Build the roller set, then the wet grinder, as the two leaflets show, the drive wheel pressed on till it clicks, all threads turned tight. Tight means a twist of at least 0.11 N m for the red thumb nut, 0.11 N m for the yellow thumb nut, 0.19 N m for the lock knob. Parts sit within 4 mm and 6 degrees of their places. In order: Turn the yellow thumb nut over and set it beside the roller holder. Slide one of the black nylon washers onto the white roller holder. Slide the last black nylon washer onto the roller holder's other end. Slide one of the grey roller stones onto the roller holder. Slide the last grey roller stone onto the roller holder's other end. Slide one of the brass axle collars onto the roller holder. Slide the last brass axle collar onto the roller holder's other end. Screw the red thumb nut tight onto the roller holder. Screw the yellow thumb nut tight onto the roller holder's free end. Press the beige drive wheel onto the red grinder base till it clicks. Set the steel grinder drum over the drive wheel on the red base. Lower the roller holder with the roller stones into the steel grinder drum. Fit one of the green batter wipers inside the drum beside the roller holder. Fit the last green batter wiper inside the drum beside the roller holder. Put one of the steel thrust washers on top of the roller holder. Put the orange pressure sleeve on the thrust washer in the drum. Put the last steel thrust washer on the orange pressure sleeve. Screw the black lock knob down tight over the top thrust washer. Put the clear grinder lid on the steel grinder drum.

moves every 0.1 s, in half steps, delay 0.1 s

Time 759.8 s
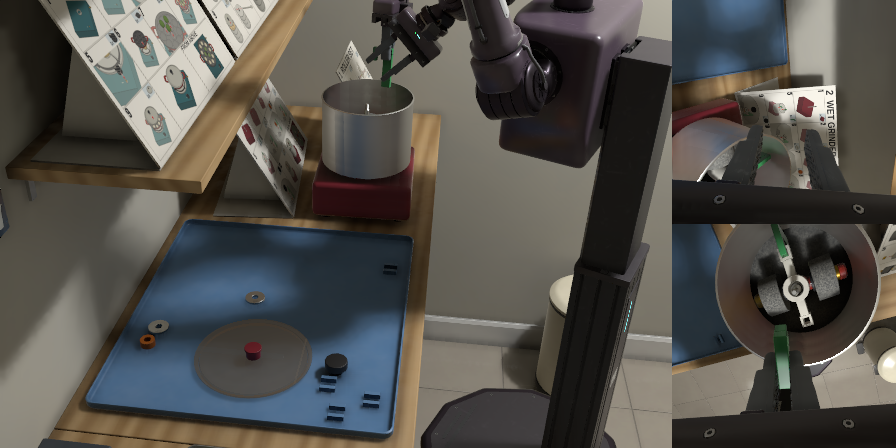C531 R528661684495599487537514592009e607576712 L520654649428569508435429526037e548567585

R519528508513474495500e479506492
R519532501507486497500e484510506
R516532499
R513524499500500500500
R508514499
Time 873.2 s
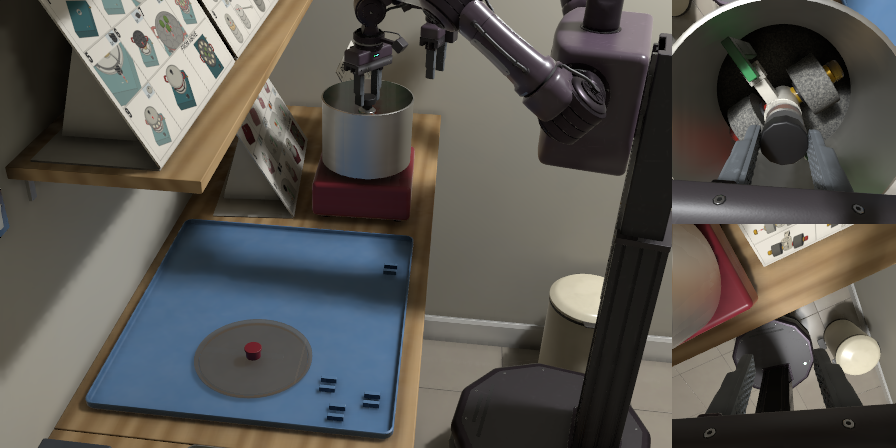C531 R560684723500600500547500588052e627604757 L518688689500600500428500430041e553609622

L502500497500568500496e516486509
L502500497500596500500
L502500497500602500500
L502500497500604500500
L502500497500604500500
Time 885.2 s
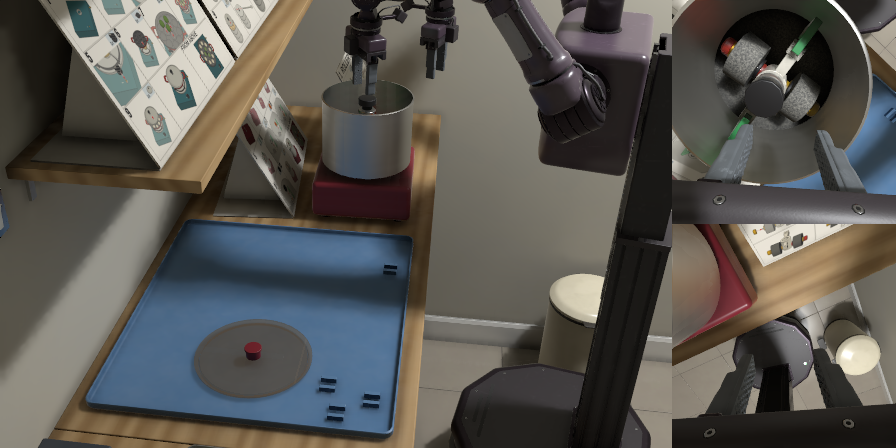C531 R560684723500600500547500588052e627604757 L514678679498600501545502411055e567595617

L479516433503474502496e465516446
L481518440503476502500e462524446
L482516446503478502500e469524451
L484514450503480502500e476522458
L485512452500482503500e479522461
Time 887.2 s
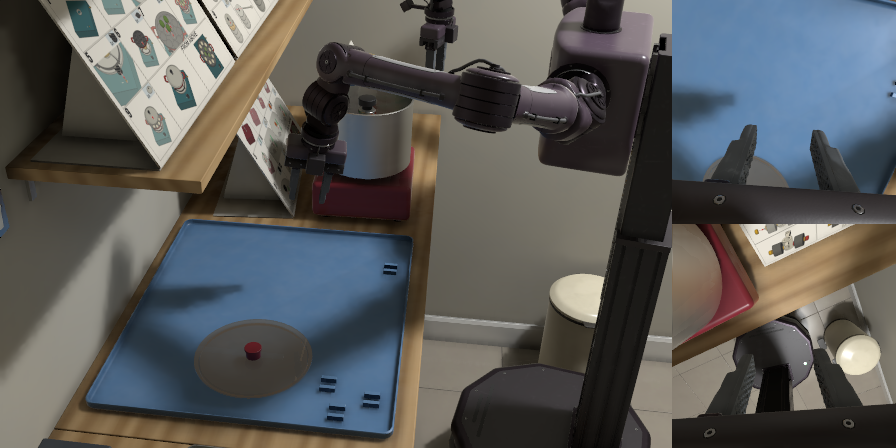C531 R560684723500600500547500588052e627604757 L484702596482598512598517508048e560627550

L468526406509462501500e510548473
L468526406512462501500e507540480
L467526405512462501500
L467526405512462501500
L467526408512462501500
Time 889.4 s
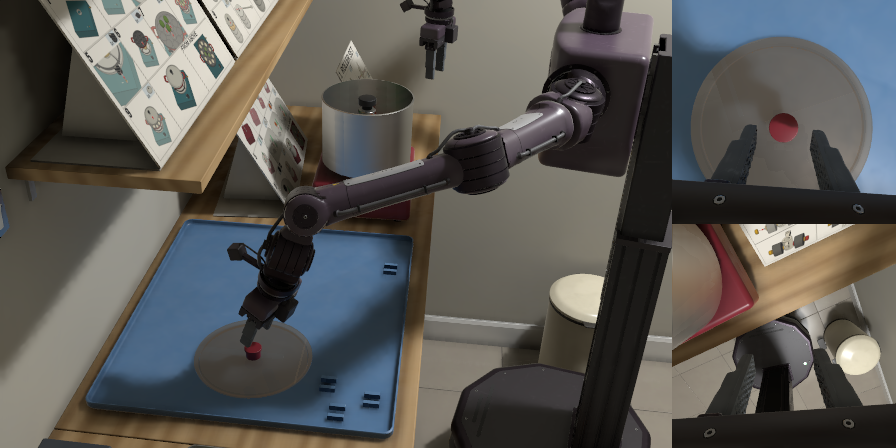C531 R560684723500600500547500588052e627604757 L464736538468593519552500585048e557652545

hold
hold
hold
L502504501
L502514501
L499528504
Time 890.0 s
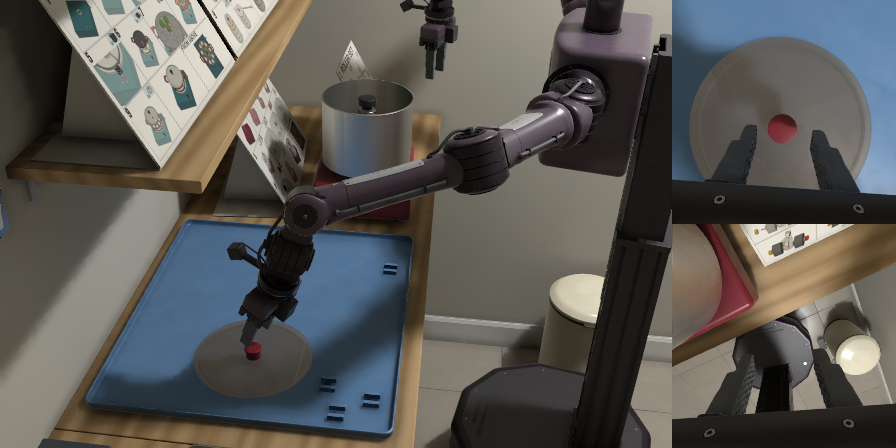C531 R560684723500600500547500588052e627604757 L463737539468593519552500585048e557652546

L497538505
L497536505
L498528503
L500518503
L502508501500500500460
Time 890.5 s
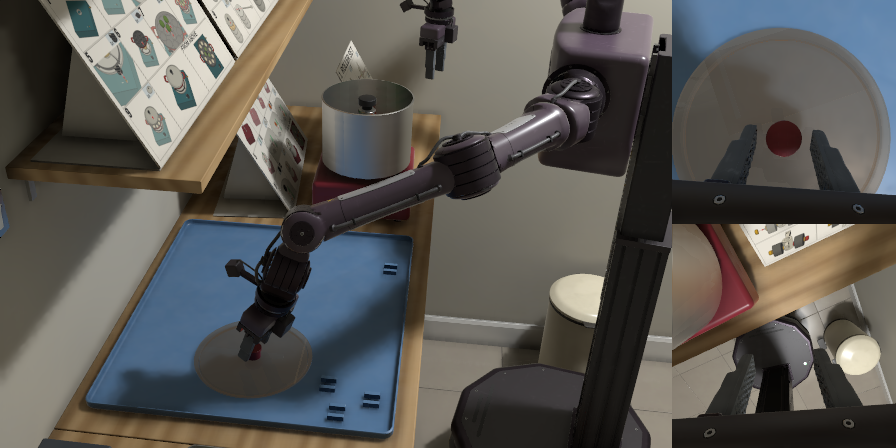C531 R560684723500600500547500588052e627604757 L462746539469593519552500585048e554656549

L503500502500500500460
L503498502499500502460
hold
L504496501500500500460
L504496501500500500468
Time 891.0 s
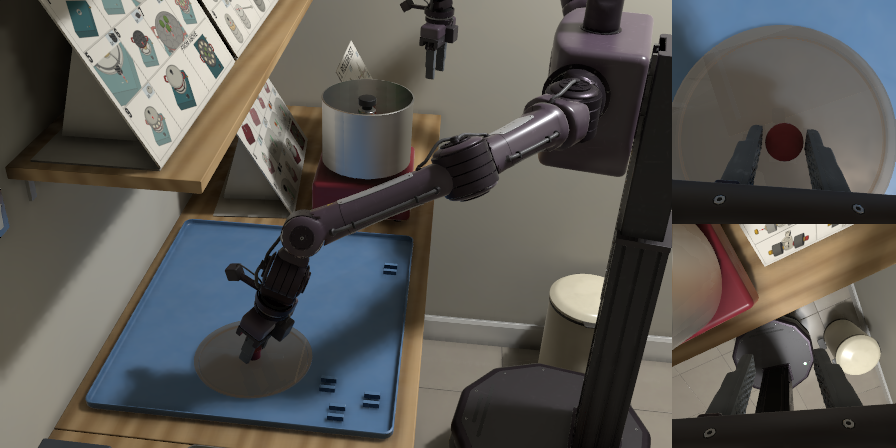C531 R560684723500600500547500588052e627604757 L462748539468593519552500585032e554657549

L503496502
hold
hold
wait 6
L506484502
L508468506502502501500
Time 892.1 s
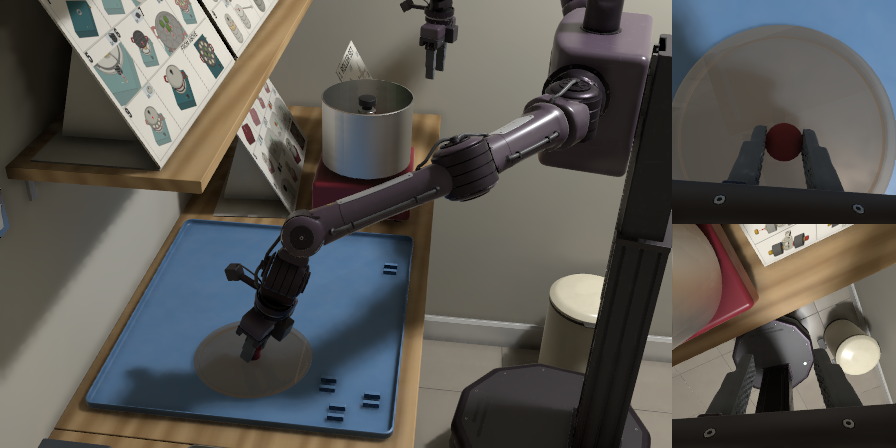C531 R560684723500600500547500588052e627604757 L462747539468593519552500585031e554657549

L513444519502506501500
L523424536500510500500
L535418554500516500500
L545422571500520500500
L548428581500524500500
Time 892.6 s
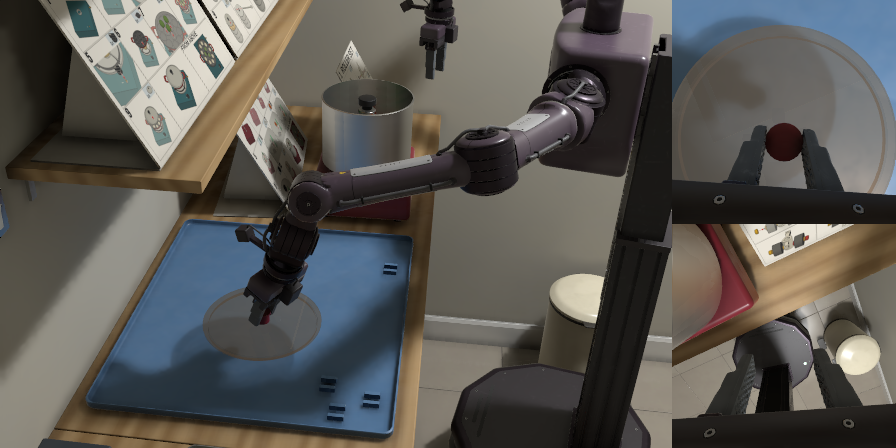C531 R560684722500600500547500588052e627604757 L466733547469593522558500581031e561650542

L550430585501526498500
L552432586501526498500
L552432586500524500500
L552432586500524500500
L552432586501526498500
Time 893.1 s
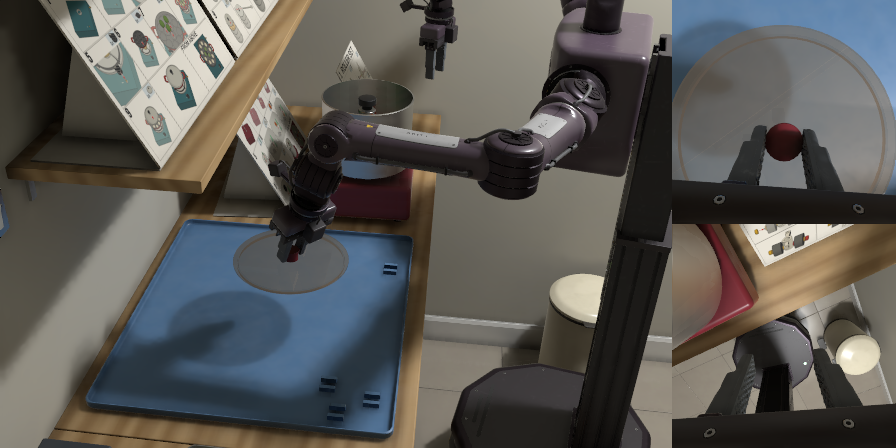C531 R560684723500600500547500588052e627604757 L480712572475593528577501564031e569649536

L552430586501526498500e491478509
L551430588501526498500e486474512
L552432586500526500500e485474514
L552434586500526500500e486462517
L552432586501524498500e488446521
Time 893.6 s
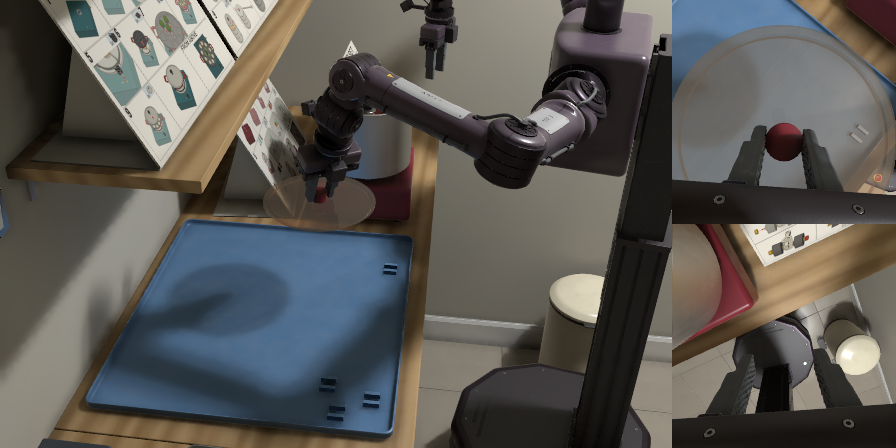C531 R560684723500600500547500588052e627604757 L493694595483593533590501543031e569644537

L552430586501524498500e488442524
L551430583500526500500e485446528
L551432583500526500500e487442532
L552432586501526498500e495428538
L551434588501524498500e494430543
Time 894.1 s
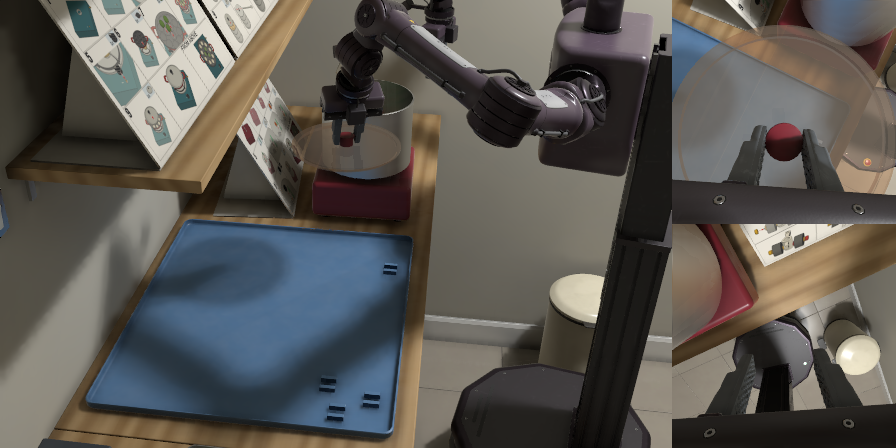C531 R560684723500600500547500588052e627604757 L506676618492593536598500520031e566629544

L547442592502524501500e486442551
L542454603502526501500e477450560
L532472611500526500500e468456573
L521488616500524500500e465464581
L515502616501524498500e463472587
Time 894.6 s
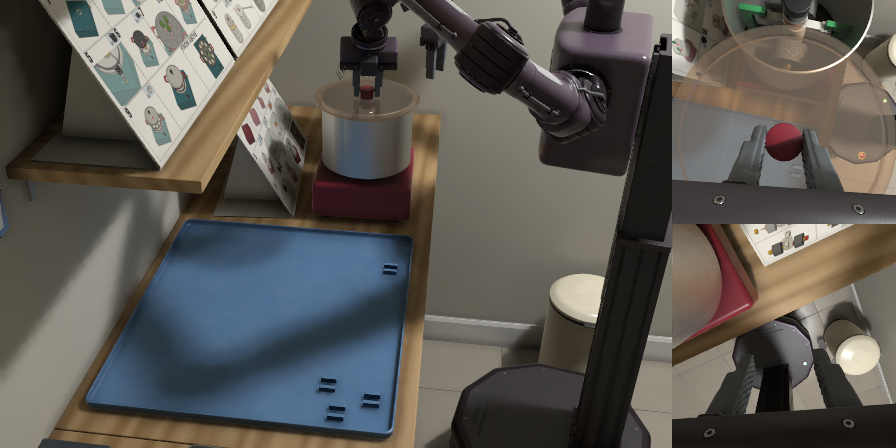C531 R560684723500600500547500588052e627604757 L515664643500593537600500499031e561613558

L512508614503524500500e465480591
L509510612502524501500
L507512611502524501500
L507518601502522501500
L505524587502520501500
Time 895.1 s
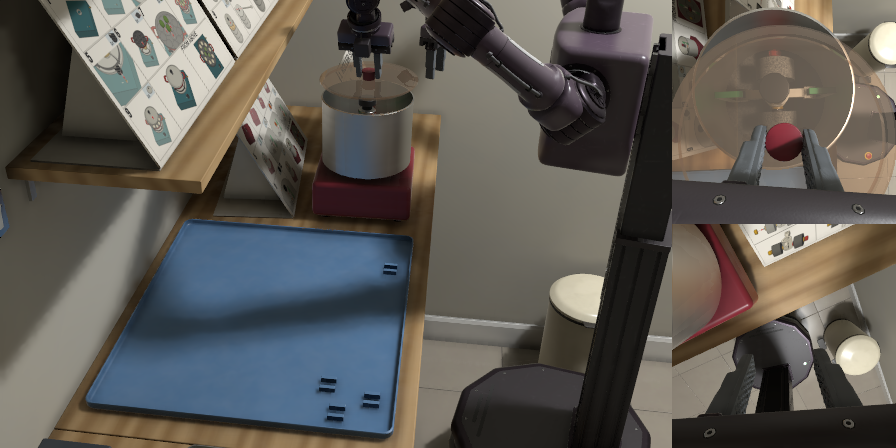C531 R560684723500600500547500588052e627604757 L518667678511593536596499473031e552608584

L503530561502514501500
L503532534502508501500
L502524511
L501514498
L501506496
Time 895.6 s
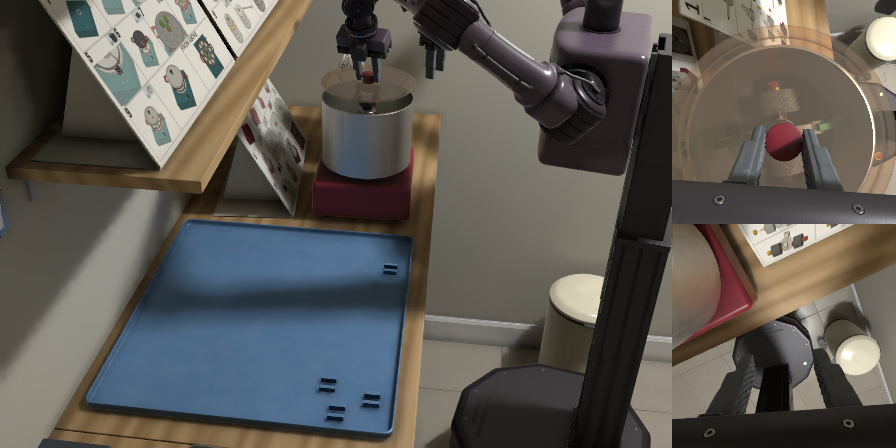C531 R560684723500600500547500588052e627604757 L518675690514593535593500464031e548610598

hold
hold
hold
hold
L502498497
L502500494
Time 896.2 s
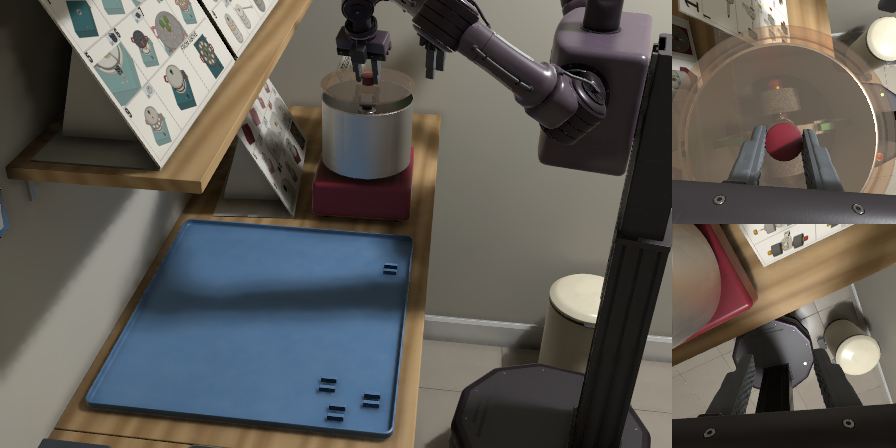C531 R560684723500600500547500588052e627604757 L518676690513593535593500464031e548611597

hold
hold
hold
L501500498
L502502497
L502508497
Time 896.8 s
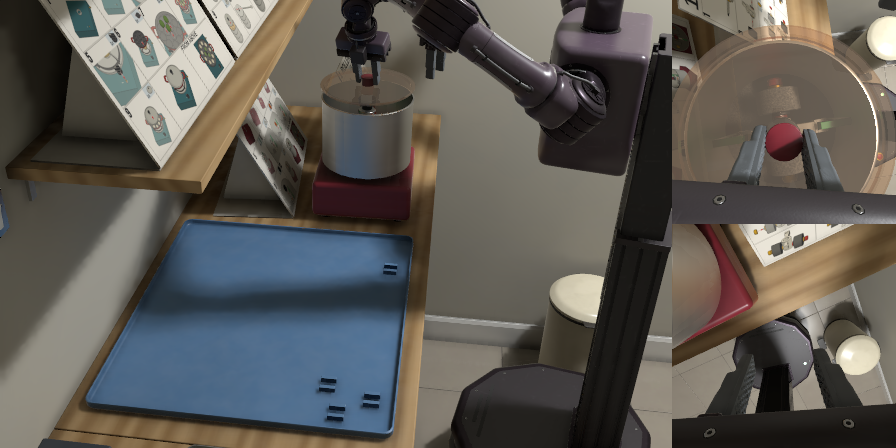C531 R560684723500600500547500588052e627604757 L518676690513593535593500464031e548611597

L502512497
L502512497
L502510497
L504510498
L503510500
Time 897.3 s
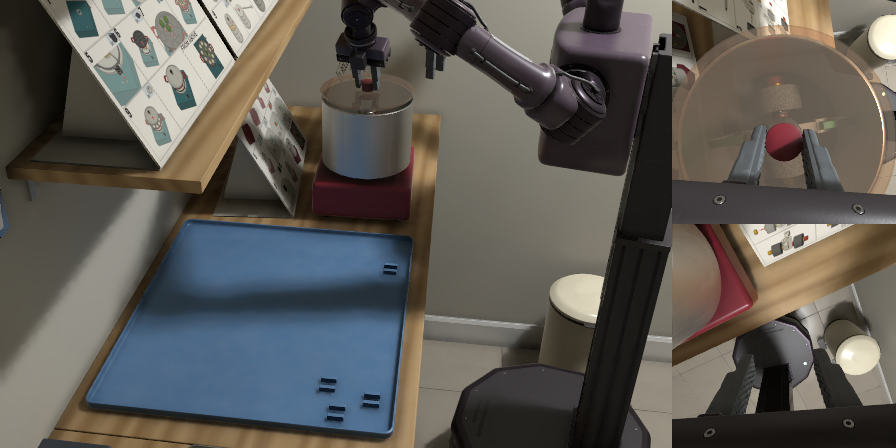C531 R560684723500600500547500588052e627604757 L518679689513593535593500464031e547612596

L501508498
L502506497
L502504497
L501502498
hold
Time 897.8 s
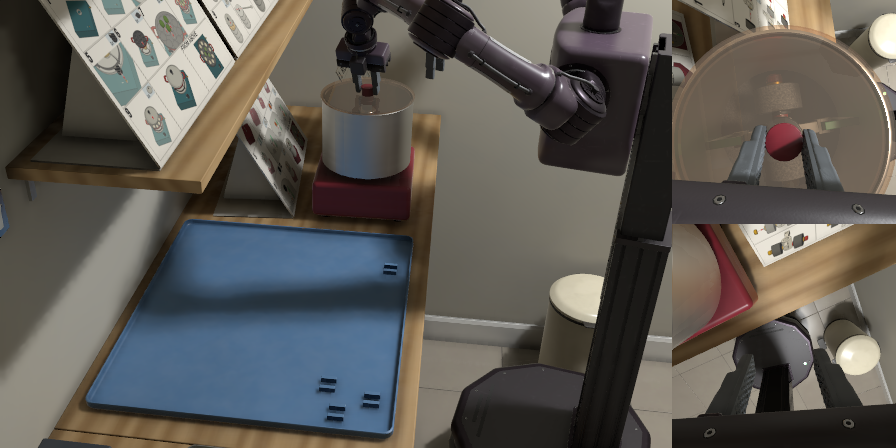C531 R560684723500600500547500588052e627604757 L518682690513593535593500464031e546613596

hold
L504500498500500500513
hold
hold
hold
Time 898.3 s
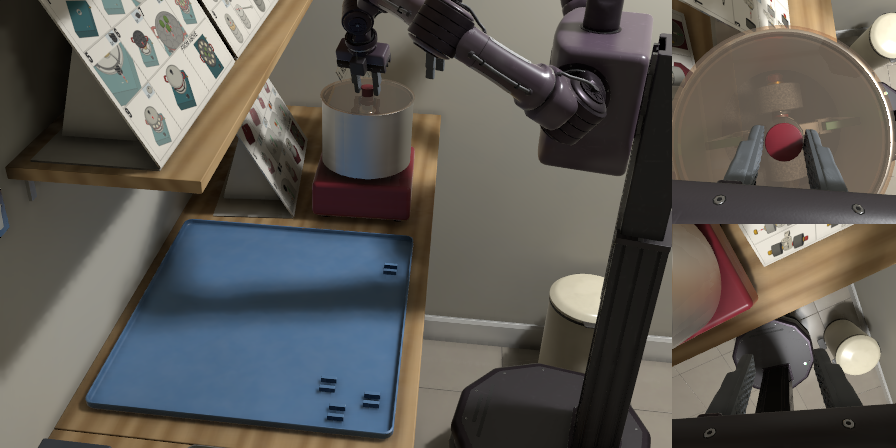C531 R560684723500600500547500588052e627604757 L518682690513593535593500464042e546613596

L501498498
hold
hold
hold
L504490498
L504482498
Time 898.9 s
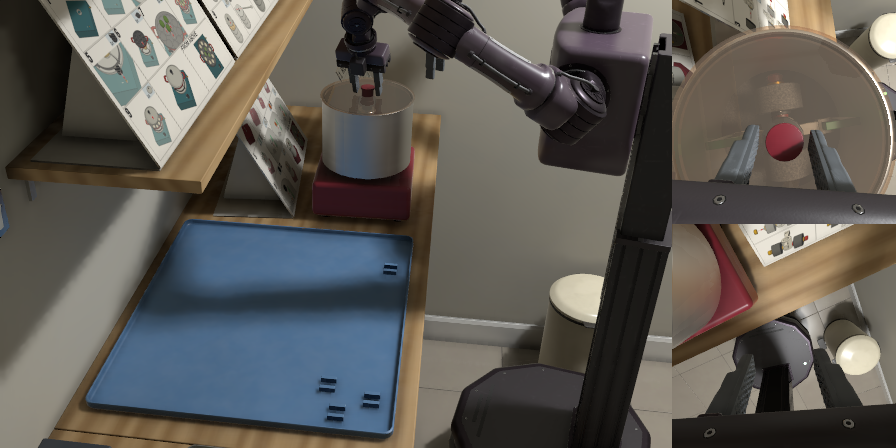C531 R560684723500600500547500588052e627604757 L518682690513593535593500464044e546614596

L507468497
L512458496
L526460494
L540470492
L560476489
